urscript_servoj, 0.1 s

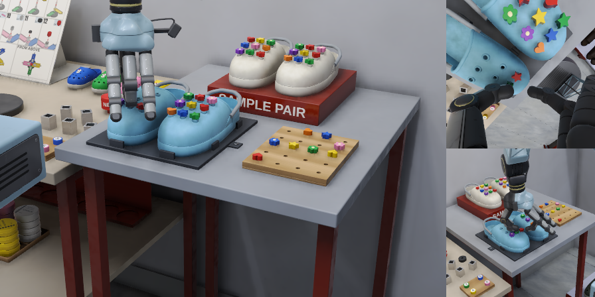R joints -35 39 -43 118 37 41 117, 611 -6 932, -6 -3 -100, -86 -51 7, 24, tips 0 -25 158, 30 124 158, 0 23 161, -30 125 157. Torso joints 532. Camera -504 -618 1386, 86 32 -40, 36 -93 1
servoj([-0.6083, 0.6728, -0.7549, 2.0632, 0.6410, 0.7211, 2.0418])
rq_move(215)
set_thumb([0.000, -0.025, 0.158])
set_index([0.030, 0.124, 0.158])
set_middle([0.000, 0.023, 0.161])
set_ring([-0.030, 0.125, 0.157])
set_torso([0.532])

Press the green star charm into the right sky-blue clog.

servoj([-0.5985, 0.6856, -0.7422, 2.0639, 0.6529, 0.7088, 2.0330])
set_index([0.030, 0.125, 0.157])
set_ring([-0.030, 0.124, 0.157])
